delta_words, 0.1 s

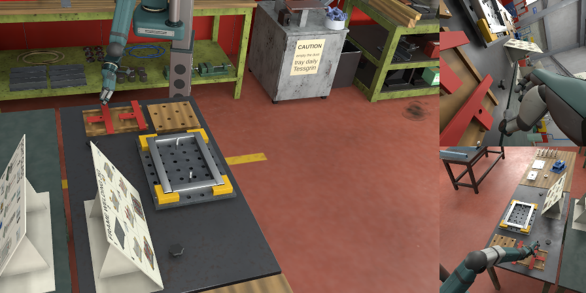R -391 1090 1627, -39 86 -31, 27 -22 -94, 28, tips 16 17 107, 16 77 108, 6 43 74. Base. Camera 1196, 6 61 79, 100 -10 0

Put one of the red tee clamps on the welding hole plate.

R left 11 down 44 away 4 tipaway 9 cw 1 tipright 2 close 1t500500500i500500500m500500499 B500500500
